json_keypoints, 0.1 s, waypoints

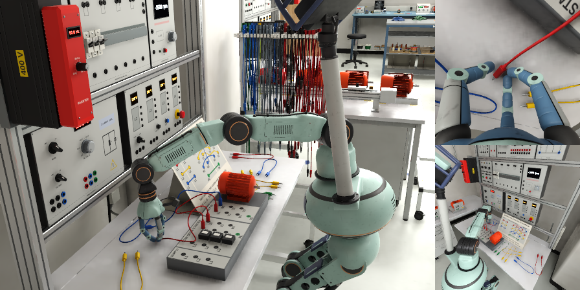R 499 418 29, -14 2 -99, 3 100 2, 19, tips 0 -34 146, 7 4 147, -9 5 147. Base. Camera -183 1585 881, 33 -87 -36, -94 -34 -3
{"arm": {"points": [515.2, 415.3, 147.5, 498.1, 398.6, 28.4, 499.2, 437.2, 29.1], "thumb": [0.0, -33.8, 146.3], "index": [7.2, 3.8, 146.9], "middle": [-8.7, 5.0, 146.8]}, "base": [0.0, 0.0, 0.000]}

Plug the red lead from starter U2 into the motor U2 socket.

{"arm": {"points": [513.5, 416.3, 135.7, 496.4, 399.6, 16.6, 497.4, 438.2, 17.3], "thumb": [0.0, -33.7, 146.7], "index": [7.1, 3.6, 146.9], "middle": [-8.4, 4.8, 146.6]}, "base": [-0.2, 0.4, 0.000]}
